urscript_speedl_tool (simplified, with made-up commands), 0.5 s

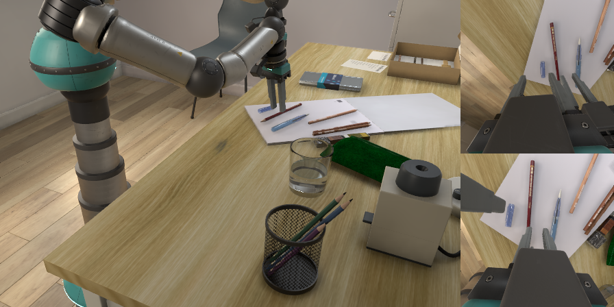R 144 449 1062, 16 98 14, 70 -1 -72, 23. L 122 393 1156, -4 100 -3, 59 0 -81, 48. Camera 504, 0 50 87, 100 -1 0

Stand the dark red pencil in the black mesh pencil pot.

right: speedl(in_tool([0.012, -0.027, 0.007, -0.01, -0.06, -0.01]), a=5)
right: rq_move(182)
left: speedl(in_tool([0.022, -0.026, -0.022, 0.00, 0.00, -0.02]), a=5)
left: rq_move(102)
